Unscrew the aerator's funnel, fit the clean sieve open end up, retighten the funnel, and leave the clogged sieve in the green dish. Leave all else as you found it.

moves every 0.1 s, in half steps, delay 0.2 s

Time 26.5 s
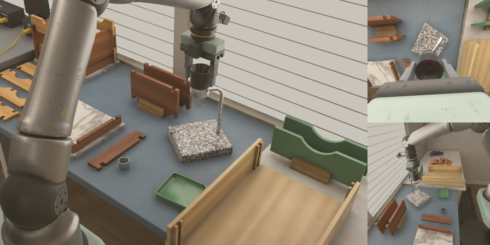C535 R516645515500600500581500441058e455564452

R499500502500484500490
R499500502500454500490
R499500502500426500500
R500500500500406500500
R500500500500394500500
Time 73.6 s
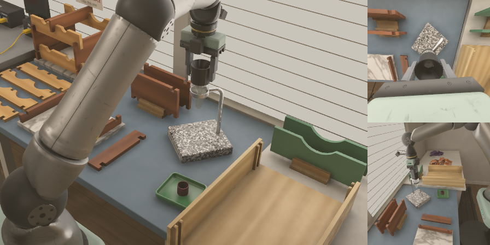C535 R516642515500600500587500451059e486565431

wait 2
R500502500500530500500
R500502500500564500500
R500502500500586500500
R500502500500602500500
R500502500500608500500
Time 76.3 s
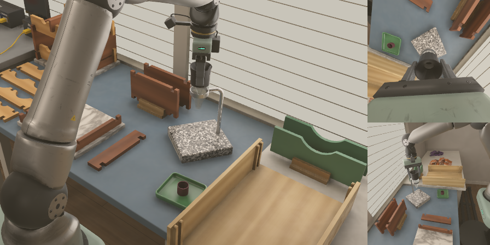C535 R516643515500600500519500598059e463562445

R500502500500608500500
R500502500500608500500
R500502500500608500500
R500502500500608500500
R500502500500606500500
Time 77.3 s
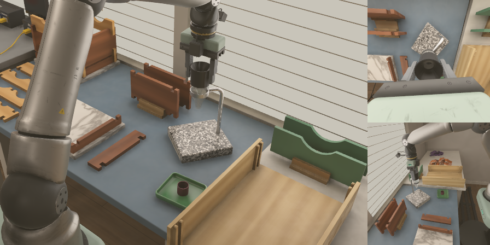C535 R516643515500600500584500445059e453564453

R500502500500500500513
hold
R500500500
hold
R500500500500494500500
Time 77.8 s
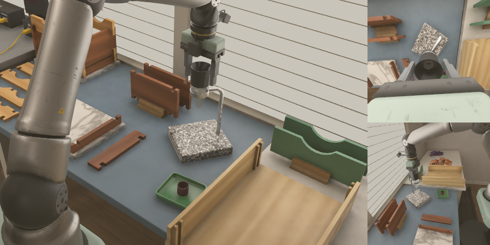C535 R516643515500600500580500440072e453564453

R500500500500468500500
R500500500500440500500
R501500498500416500500
R500500500500398500500
R500500500500392500500
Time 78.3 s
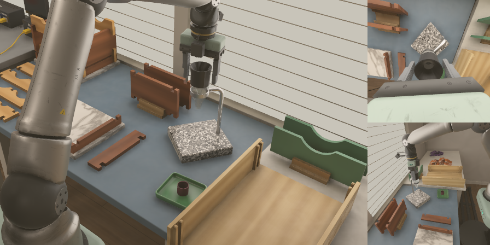C535 R516644515500600500598500478072e455563451

R500500500500392500500
R500500500500392500500
R500500500500392500500
R500500500500392500500
R500500500500392500500
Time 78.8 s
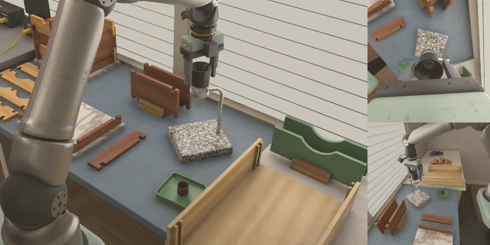C535 R516644515500600500575500566072e459562448

R500500500500392500500
R500500500500392500500
R500500500500392500500
R500500500500392500500
R500500500500392500500
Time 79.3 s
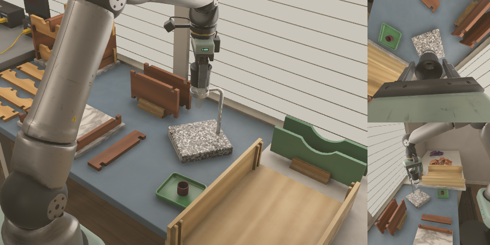C535 R516643515500600500470500596072e465561443

R500500500500392500500
R500500500500392500500
R500500500500392500500
R500500500498392499500
R500500500498392499500
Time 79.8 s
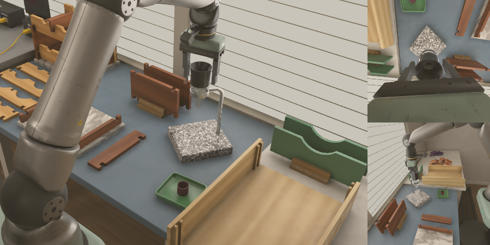C535 R516643515500600501403500522072e470561440

R500500500500392500500
R501500498500392500500
R500500500500392500500
R500500500500392500500
R500500500500392500500
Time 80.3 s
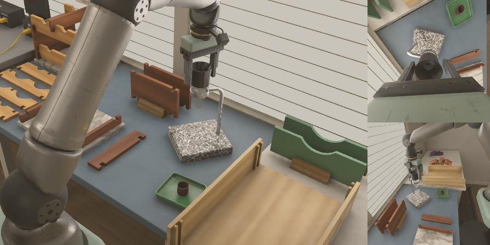C535 R516643514500600500425500434072e474562437

R500500500500392500500
R500500500500392500500
R500500500500392500500
R500500500500392500500
R500500500500394500500
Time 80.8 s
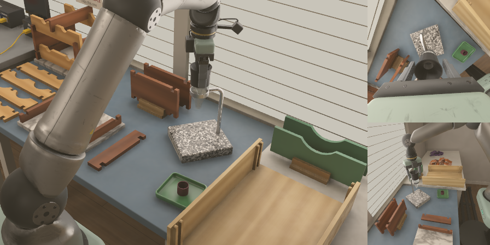C535 R516643515500600500519500402072e480563434

R500500500500408500500
R500500500500426500500
R500500500500458500500
hold
hold
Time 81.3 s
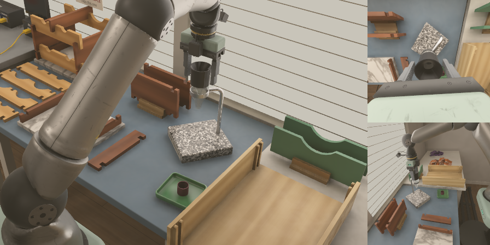C535 R516643515500600500587500451072e485565432

hold
R500500500500500500460
R500500500500500500460
R500500500500500500460
R500500500500500500490
R500500500500518500490
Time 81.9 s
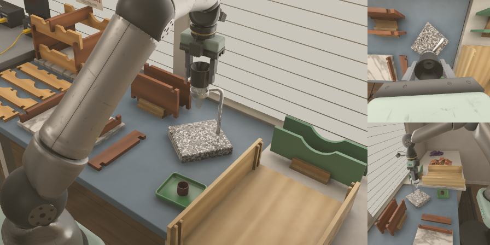C535 R516643515500600500587500451058e485565432

R500500500500546500490
R500502500500574500500
R500502500500594500500
R500502500500604500500
R500502500500608500500
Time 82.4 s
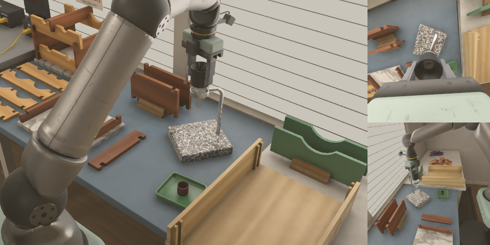C535 R516643515500600500551500414058e482564433

R500502500500610500500
R501502498500608500500
R501502498500608500500
R501502498500608500500
R501502498500608500500
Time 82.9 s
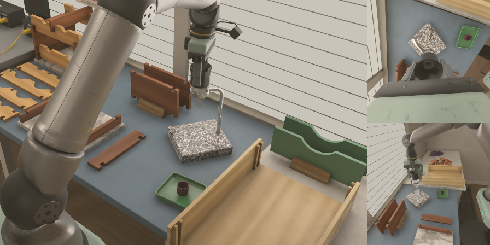C535 R516644515500600500461500408058e477563436

R501502498500608500500
R501502498500608500500
R501502498500608500500
R500502497500608500500
R500502497500608500500
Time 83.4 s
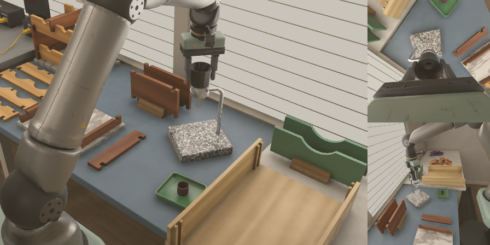C535 R516644515500600500401500488058e472562439

R500502497500610500500
R500502497500608500500
R500502497500608500500
R500502497500608500500
R498502499500608500500
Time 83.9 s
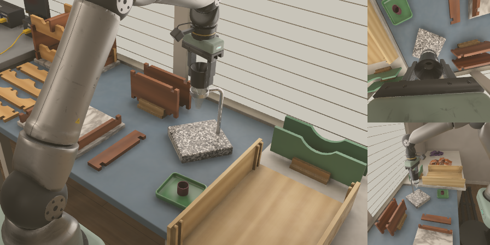C535 R516644515500600500440500580058e467561442

R498502499500608500500
R498502499500608500500
R498502499500608500500
R498502499500608500500
R498502499500608500500
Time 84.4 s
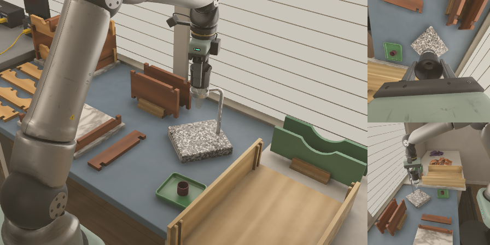C535 R516644515500600500539500592058e462562446

R500502500500608500500
R500502500500608500500
R500502500500608500500
R500502500500608500500
R500502500500600500500
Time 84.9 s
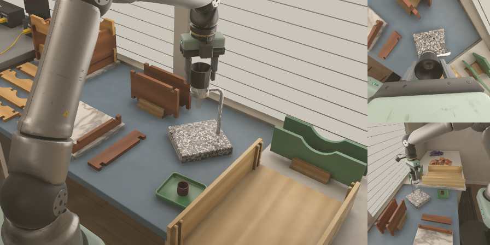C535 R516644515500600500600500502058e456563451

R500502500500586500500
R500500500500558500500
R500500500500526500500
hold
hold
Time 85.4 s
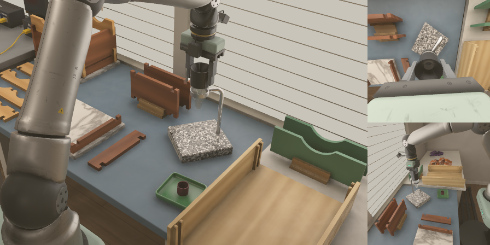C535 R516644515500600500580500440058e452565453

R500500500500498500514
hold
hold
hold
hold
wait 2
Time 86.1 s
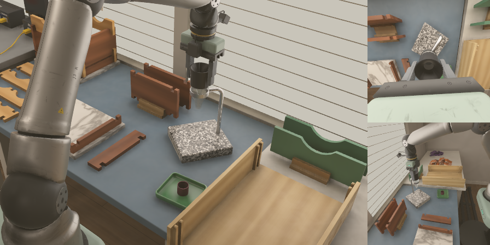C535 R516644515500600500581500441072e452565453

hold
R500500500500496500500
R500500500500470500500
R500500500500440500500
R500500500500414500500
R501502498500400500500
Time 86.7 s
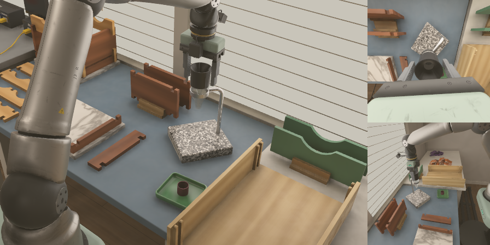C535 R516644515500600500589500455072e453564453

R500502500500394500500
R500500500500392500500
R500498500502392501500
R500500500500392500500
R500500500500392500500
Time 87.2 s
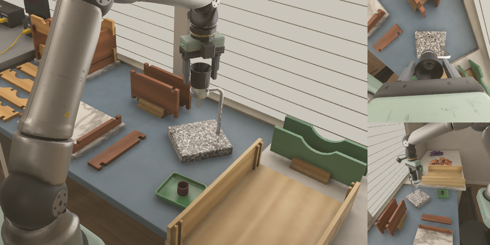C535 R516644515500600500587500549072e458563449

R499500502500392500500
R502500501500392500500
R500500500500392500500
R501500498500392500500
R501500498500392500500
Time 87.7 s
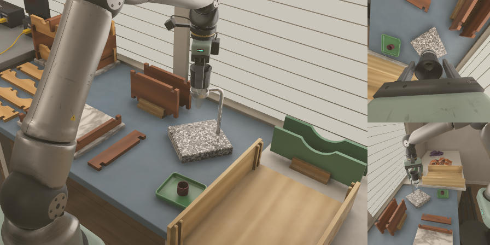C535 R516644515500600500491500600072e464561444

R500500500500392500500
R500500500498392499500
R500500500498392499500
R499500502500392500500
R500500500500392500500
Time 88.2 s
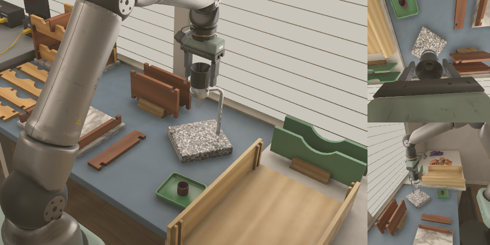C535 R516644515500600500409500542072e469561441

R500500500500392500500
R500500500500392500500
R500500500500392500500
R500500500500392500500
R500500500500392500500
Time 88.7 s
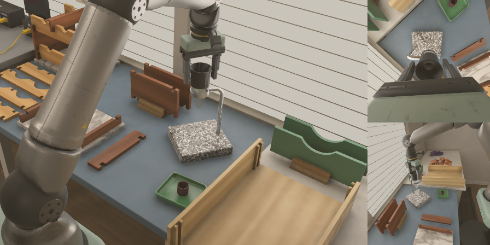C535 R516644515500600500418500443072e474562438

R500500500500392500500
R500500500500392500500
R500502500500392500500
R500500500500392500500
R500500500501392498500
